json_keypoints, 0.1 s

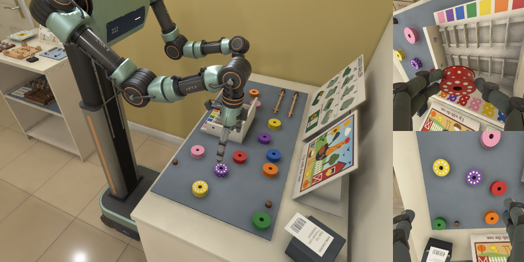R 602 -197 229, 0 0 -100, 0 100 0, 126, tips 0 -75 146, 12 74 147, -12 74 147. L 512 170 136, 15 -52 -84, 21 85 -48, 47, tips 0 32 145, 12 -29 145, -12 -34 146. Base. Camera 755 -772 782, -31 69 -66, 91 41 0
{"right": {"points": [602.4, -196.8, 348.8, 602.6, -270.0, 228.9, 602.2, -123.9, 228.7], "thumb": [0.0, -74.9, 145.6], "index": [11.5, 73.7, 146.7], "middle": [-11.5, 73.7, 146.7]}, "left": {"points": [494.5, 231.5, 237.6, 519.4, 198.1, 120.2, 505.5, 141.1, 152.6], "thumb": [0.0, 32.5, 144.8], "index": [11.5, -29.4, 145.3], "middle": [-11.5, -34.0, 146.4]}, "base": [0.0, 0.0, 0.000]}

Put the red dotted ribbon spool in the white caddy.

{"right": {"points": [602.3, -197.0, 348.8, 602.5, -270.3, 228.9, 602.1, -124.2, 228.7]}, "left": {"points": [502.2, 239.8, 232.1, 514.6, 188.9, 121.0, 515.2, 147.1, 152.6], "thumb": [0.0, 22.8, 142.9], "index": [11.5, -24.4, 144.5], "middle": [-11.5, -22.3, 144.4]}, "base": [-0.2, -0.2, 0.000]}
